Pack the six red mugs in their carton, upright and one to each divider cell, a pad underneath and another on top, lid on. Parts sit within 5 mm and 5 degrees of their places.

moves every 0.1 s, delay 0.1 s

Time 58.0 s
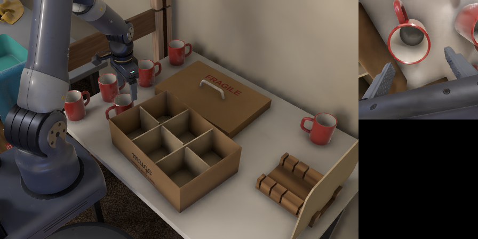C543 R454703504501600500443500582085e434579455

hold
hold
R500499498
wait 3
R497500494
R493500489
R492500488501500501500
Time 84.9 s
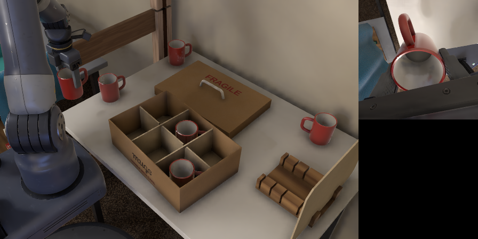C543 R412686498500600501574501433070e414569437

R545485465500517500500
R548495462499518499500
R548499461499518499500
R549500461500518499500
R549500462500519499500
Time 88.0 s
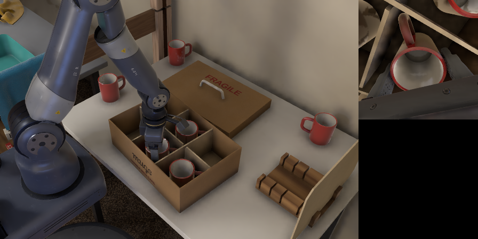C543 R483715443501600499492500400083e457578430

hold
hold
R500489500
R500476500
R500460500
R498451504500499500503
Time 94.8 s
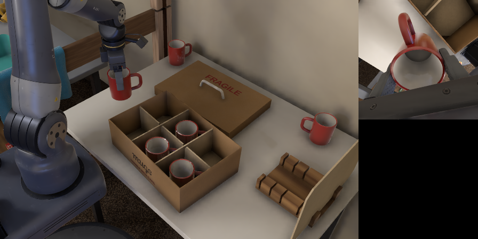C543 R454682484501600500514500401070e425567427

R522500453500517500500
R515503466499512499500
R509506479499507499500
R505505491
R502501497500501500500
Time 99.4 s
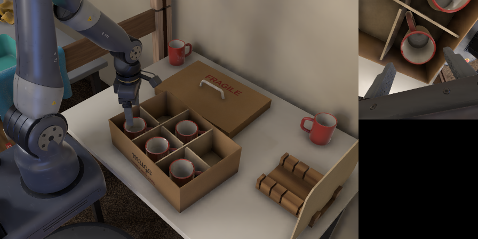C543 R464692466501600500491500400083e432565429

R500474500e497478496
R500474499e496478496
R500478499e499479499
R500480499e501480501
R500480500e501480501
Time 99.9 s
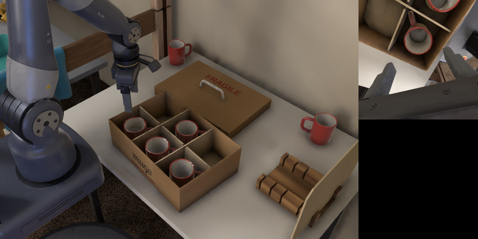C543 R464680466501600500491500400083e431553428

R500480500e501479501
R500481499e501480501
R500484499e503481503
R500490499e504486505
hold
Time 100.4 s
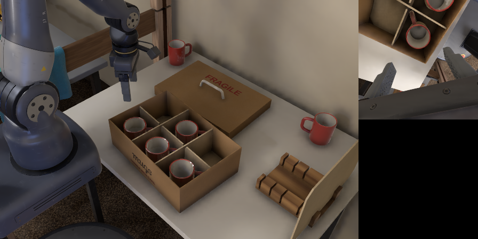C543 R464671466501600500491500400083e432543429

hold
hold
hold
hold
B504499500
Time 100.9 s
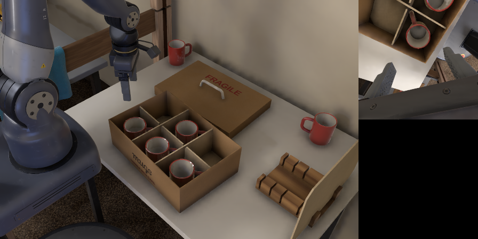C543 R464671466501600500491500400083e432543429

B516496500
B531491501
B544488501
R503501501 B551486501
B553486501
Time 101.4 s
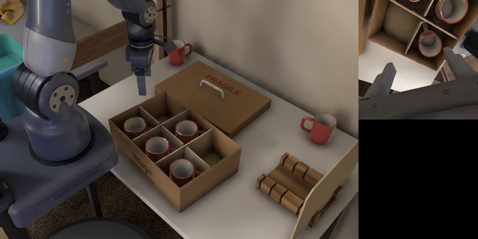C543 R479671475501600500491500400083e448543438

B550486501
B541489501
B527492501
B512497500
hold
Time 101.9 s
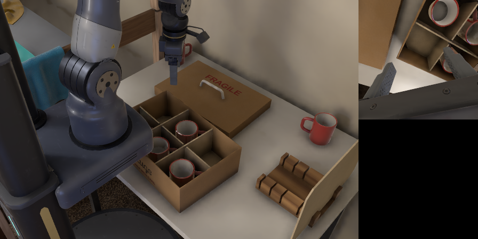C543 R497671485500600500491500400083e465543448

hold
hold
hold
hold
hold
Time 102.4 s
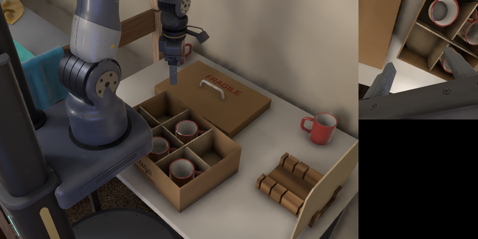C543 R496671484501600500491500400083e465543448

R510502498500494500503
R521505497499486500500
R536509496498476501500
R547512495497469501500
R556514494497464501500
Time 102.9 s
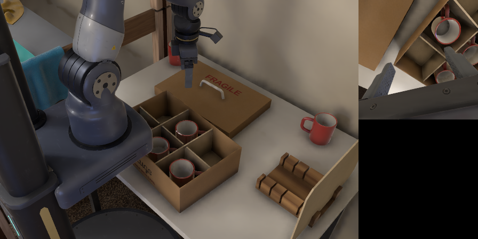C543 R510675483500600497524497403086e475547452

R558514494497461500500
R560514493497460500500
R561514493496459500500
R561515494496459500500
R561515494497460500500
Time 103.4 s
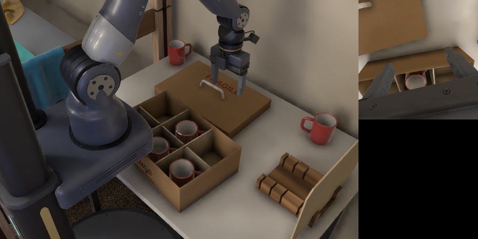C543 R542682480502600491583493445086e496559457

R560514494497460500500
R561514494496459500500
R561515495496459500500
R561515495497460500500
R561514495497460500500
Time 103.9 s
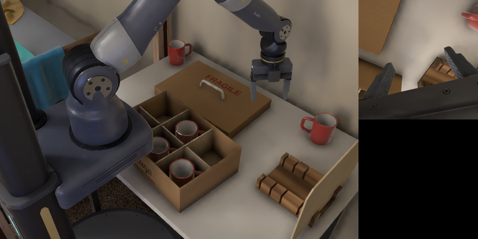C543 R575691477508599489598494517086e514576458

R561514495497459500500
R561514495497459500500
R559514495497461500500
R556514496497463500500
R550513497498467499500
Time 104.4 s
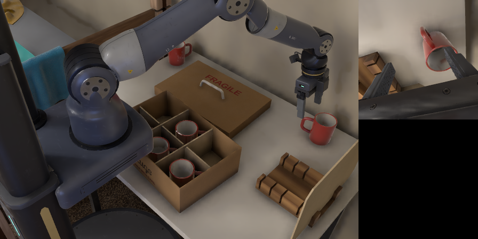C543 R608698474514599491562499578086e529601455

R534513498499477499500
R518513499499487499500
R506508501499494499500
R501502501
hold
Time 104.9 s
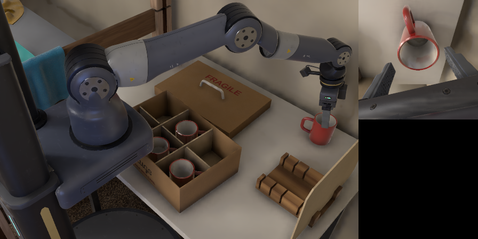C543 R618704474516598492542500591086e533615454

hold
hold
hold
R499498500
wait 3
R499505500
R499513500501501500500
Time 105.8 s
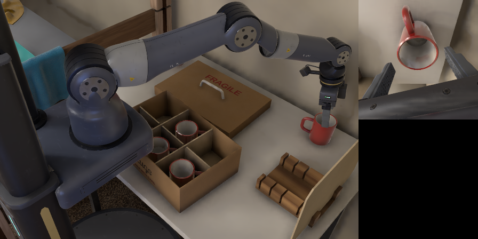C543 R618704474516598492542500591086e533616455

R499520500
R499523499
R499520500
R499514500
R499507500
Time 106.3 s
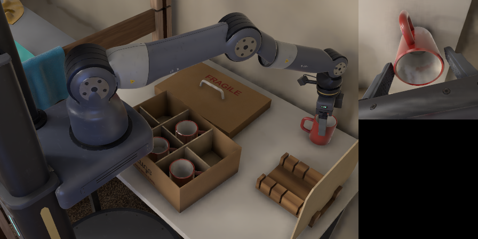C543 R618714474516598493543500590086e534624455

R500501499500500499500
hold
R499499500500500500460
R499500500500500500460
R499500500500500500460
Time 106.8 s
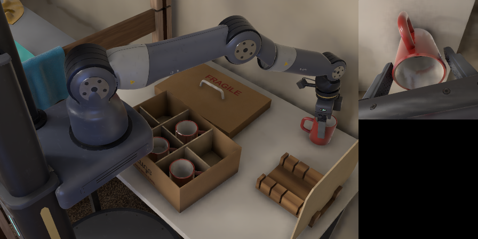C543 R618716474517598493543499590071e534624455

R499500500500500500460
R499500500500500500490
R499500500500500500490
R499500499500500500490
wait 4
R499489500
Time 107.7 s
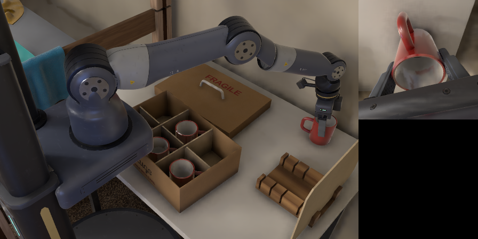C543 R618716474517598493543499590070e534624455

R499476500
R501458500
R499447499500501500500
R494439497500505500500
R487441495500510500500
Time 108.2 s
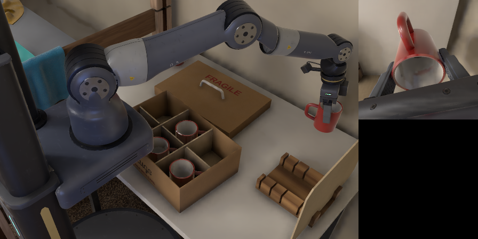C543 R617694474516598492545499589070e532608454

R475455491500520500500
R465472487500528500500
R461487485500531501500
R461496485500532501500
R460500485500533501500
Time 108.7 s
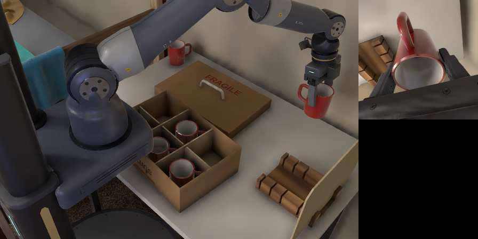C543 R600681467511598486582499557070e523585452

R460499485500532500500
R460498486500532500500
R460498486500533501500
R460499486500532501500
R460499485500532501500
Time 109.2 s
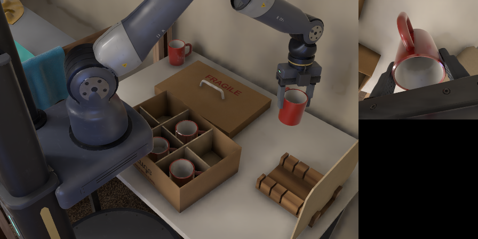C543 R578682459501598483600499500070e515573449

R460498486500532500500
R460498486500533500500
R460499487500533501500
R461499487500532501500
R461499487500532500500
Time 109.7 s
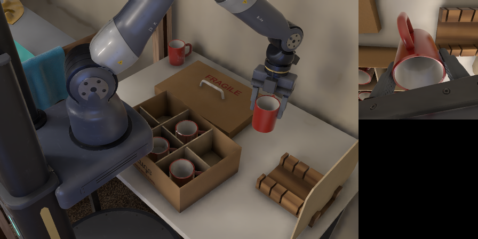C543 R557682452491599486582500443070e507564444

R461498487500532500500
R461498487500532501500
R461498487500532501500
R462498487500532500500
R462498487500532500500
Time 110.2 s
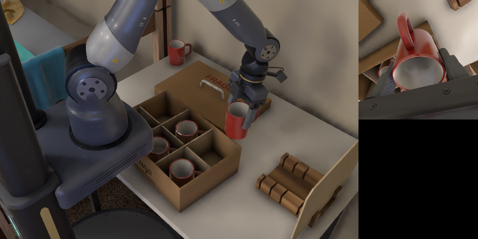C543 R534682444484599495529500404070e498556438

R464499488500530500500
R469500490500526500500
R477503493500519500500
R485505495500512501500
R493504497500506501500
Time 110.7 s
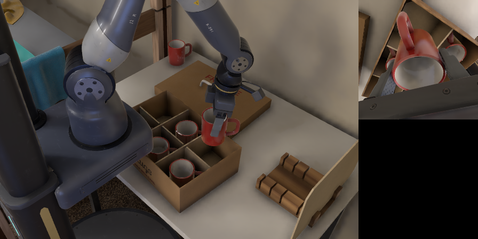C543 R522683440483599501493500400070e493552434

hold
R500499500
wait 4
R500500500
hold
hold
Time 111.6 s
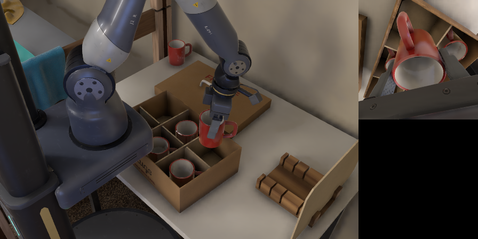C543 R522684440483598502491500400070e493552434

hold
R501509499499500499500
R502521499
R501533499
R501540499
R501541499
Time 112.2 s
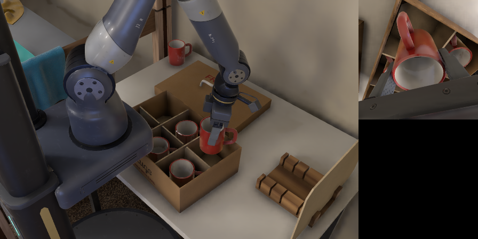C543 R522698440483599501491499400070e505560436

R501537499
R501531500
R502525500
R501517500
R500510499500500500513
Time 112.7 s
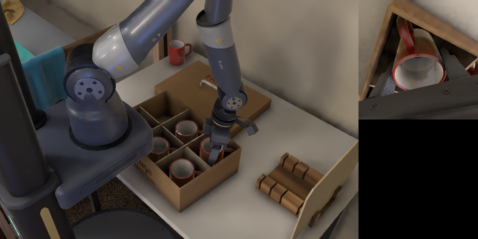C543 R523713440483599501491499400070e518574437

hold
hold
R499500500
hold
hold
